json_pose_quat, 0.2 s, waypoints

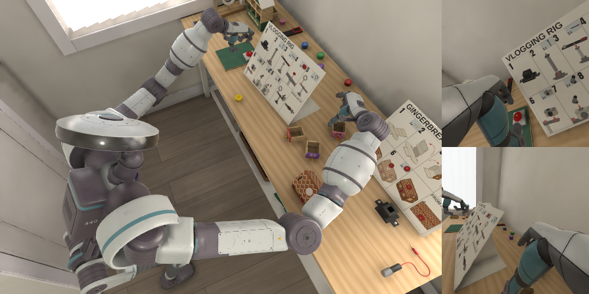R 985 -95 918, -6 53 -85, 76 57 30, 79, tips 21 -9 153, 21 125 154, 9 54 93. L 896 477 916, 13 1 -99, -99 -5 -13, 31, tips 24 -23 136, 24 -94 137, 9 -54 93. Base. Camera 236 -542 1915, 21 48 -85, 85 -53 -9
{"right": {"position": [0.985, -0.095, 0.918], "rotation": [0.141, -0.397, -0.876, -0.236], "gripper": 0.079, "thumb": [0.021, -0.009, 0.153], "index": [0.021, 0.125, 0.154], "middle": [0.009, 0.054, 0.093]}, "left": {"position": [0.896, 0.477, 0.916], "rotation": [0.050, -0.723, 0.687, -0.042], "gripper": 0.031, "thumb": [0.024, -0.023, 0.136], "index": [0.024, -0.094, 0.137], "middle": [0.009, -0.054, 0.093]}, "base": [0.000, 0.000, 0.000]}

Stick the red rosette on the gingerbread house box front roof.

{"right": {"position": [0.985, -0.095, 0.919], "rotation": [0.142, -0.397, -0.875, -0.239], "thumb": [0.022, -0.010, 0.152], "index": [0.021, 0.125, 0.155], "middle": [0.009, 0.054, 0.094]}, "left": {"position": [0.969, 0.526, 0.873], "rotation": [0.007, -0.711, 0.703, -0.024], "thumb": [0.024, -0.022, 0.136]}}
